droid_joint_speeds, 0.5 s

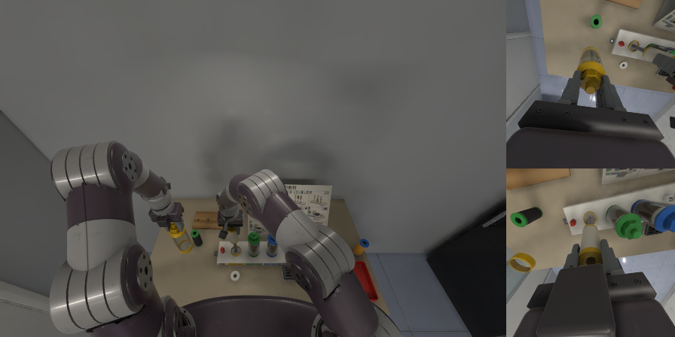R joints -37 52 19 75 -1 33 37, 433 92 247, 0 -1 -100, 1 -100 1, 38. L joints 18 17 30 104 1 29 162, 391 295 350, -1 -1 -100, 1 -100 1, 37. Torso joints 989. Base. Camera 25 3 1019, 71 0 -70, 1 -100 0

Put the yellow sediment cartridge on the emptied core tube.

[0.00, 0.25, 0.02, -0.16, 0.00, -0.11, 0.00, 0.99, 0.00, 0.00, 0.00, 0.00, 0.00, 0.00, 0.00, 0.72, 0.000, 0.000, 0.000, 0.000]
